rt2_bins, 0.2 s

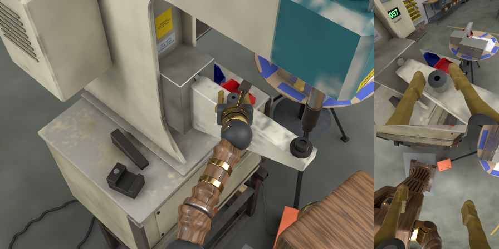R 381 -206 376, -1 0 -100, 0 -100 0, 100. L 453 29 396, 68 -57 -45, -64 -76 0, 46. Camera -105 572 1355, 48 -33 -81, -61 -79 -3

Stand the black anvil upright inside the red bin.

0 128 128 128 128 128 128 0 126 131 133 128 128 128 137
